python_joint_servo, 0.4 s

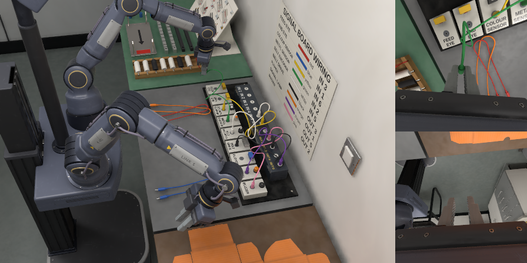R joints 6 28 -36 75 -20 97 -35, 328 -496 250, -57 0 -82, 1 -100 0, 22. L joints -5 40 -8 74 -20 66 -17, 567 255 175, 2 6 -100, -42 -91 -6, 11. Torso joints 521. Base. Camera 213 -1123 1328, 16 66 -73, 98 -21 3
right.servo_j([0.110, 0.491, -0.622, 1.311, -0.351, 1.696, -0.605])
right.gripper.move(0.022)
left.servo_j([-0.092, 0.695, -0.137, 1.299, -0.350, 1.151, -0.301])
left.gripper.move(0.011)
torso.move(0.521)
base.move(0.000, 0.000, 0.000)

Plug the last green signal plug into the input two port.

left.servo_j([-0.065, 0.784, -0.067, 1.089, -0.270, 0.976, -0.297])
left.gripper.move(0.000)
